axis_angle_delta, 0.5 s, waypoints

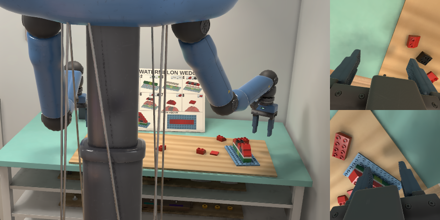R 476 -581 104, -1 0 -100, -57 -82 0, 53. L 508 194 112, 0 0 -100, 0 -100 0, 94. Base. Camera -1290 -69 767, 95 -6 -31, -5 -100 4

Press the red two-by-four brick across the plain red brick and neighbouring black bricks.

right position: 9.9 6.1 -3.8; rotation: 0.00 -0.01 -1.00 36.1
left position: 0.0 0.0 0.0
base: 0.0 0.0 0.0
